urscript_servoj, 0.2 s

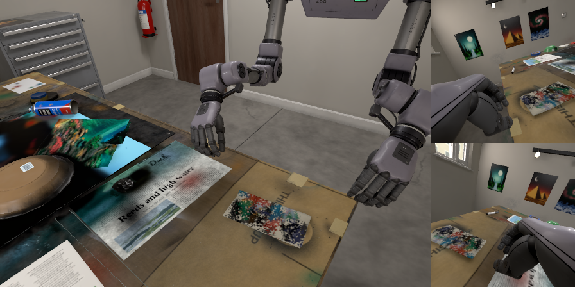R joints 20 -3 93 17 -62 4, 630 -174 102, 21 38 -90, 97 0 23, 20, tips 15 30 125, 22 64 125, 5 64 125, -12 64 121, -32 65 110. L joints 19 -3 93 17 -62 4, 629 180 102, 21 -37 -90, -97 -1 -22, 20, tips 15 -29 124, 22 -65 126, 5 -64 125, -12 -65 122, -32 -65 110. Torso joints 514. Base. Camera 1151 152 552, -69 -44 -57, -50 86 -6
servoj([0.3426, -0.0528, 1.6195, 0.3023, -1.0789, 0.0667]) # right
rq_move(203) # right
set_thumb([0.015, 0.030, 0.125]) # right
set_index([0.022, 0.064, 0.125]) # right
set_middle([0.005, 0.064, 0.125]) # right
set_ring([-0.012, 0.064, 0.121]) # right
set_little([-0.032, 0.065, 0.110]) # right
servoj([0.3389, -0.0481, 1.6249, 0.2891, -1.0781, 0.0778]) # left
rq_move(202) # left
set_thumb([0.015, -0.029, 0.124]) # left
set_index([0.022, -0.065, 0.126]) # left
set_middle([0.005, -0.064, 0.125]) # left
set_ring([-0.012, -0.065, 0.122]) # left
set_little([-0.032, -0.065, 0.110]) # left
set_torso([0.514])
set_base([0.000, 0.000, 0.0000])

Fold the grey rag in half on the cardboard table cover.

halt
